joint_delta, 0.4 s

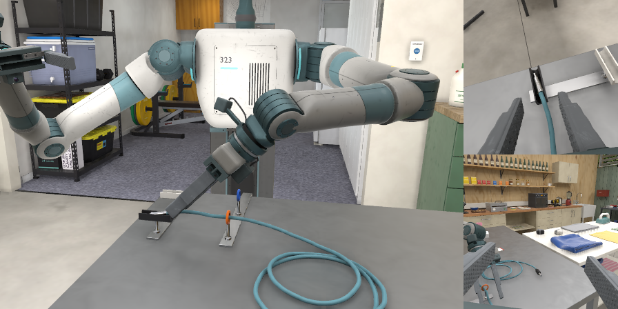R joints 17 53 26 113 -73 64 -19, 582 -409 321, 69 72 -7, 70 -70 -14, 128. L joints 83 18 -90 85 -68 52 -52, 622 -135 67, -12 -69 -71, -96 26 -10, 50. Torso joints 657. Camera 1343 -31 365, -97 -1 -26, -1 100 1

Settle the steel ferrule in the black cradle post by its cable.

L557534521572514524565501
